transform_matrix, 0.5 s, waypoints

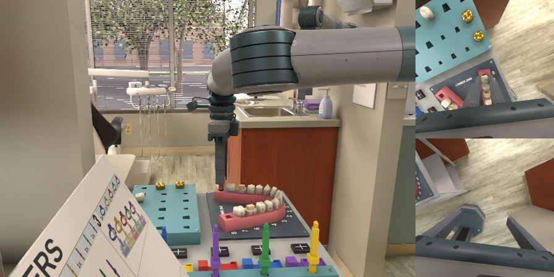R 477 -213 228, 0 0 -100, 0 -100 0, 128. L 607 225 39, 0 0 -100, 23 -97 0, 22. Base. Camera 246 1055 374, 42 -87 -24, -90 -44 0
right matrix: 1.000 0.000 -0.002 0.477 0.000 -1.000 0.000 -0.213 -0.002 0.000 -1.000 0.228; gripper: 0.128
left matrix: 0.974 0.227 0.002 0.607 0.227 -0.974 -0.005 0.225 0.001 0.005 -1.000 0.039; gripper: 0.022
base: 0.000 0.000 0.000

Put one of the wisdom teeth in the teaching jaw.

right matrix: 1.000 0.000 -0.001 0.477 0.000 -1.000 0.000 -0.213 -0.001 0.000 -1.000 0.228
left matrix: 0.974 0.227 0.002 0.607 0.227 -0.974 -0.004 0.225 0.001 0.005 -1.000 0.028; gripper: 0.017
base: 0.000 0.000 -0.001
